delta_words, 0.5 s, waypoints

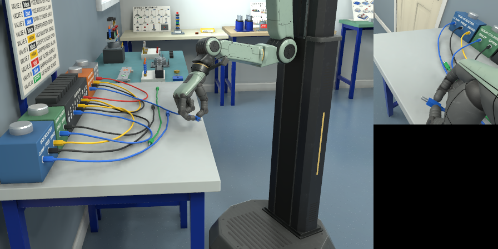R 24 460 1287, 20 96 -18, -84 7 -53, 1, tips 22 40 128, 24 68 131, 8 53 80, -13 50 71. Base. Camera 1357, 0 35 94, 100 1 0

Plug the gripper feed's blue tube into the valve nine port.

R left 31 up 96 away 26 tipaway 1 cw 18 tipright 1 close 1t502514494i502488493m500501497r500501498 B500500500
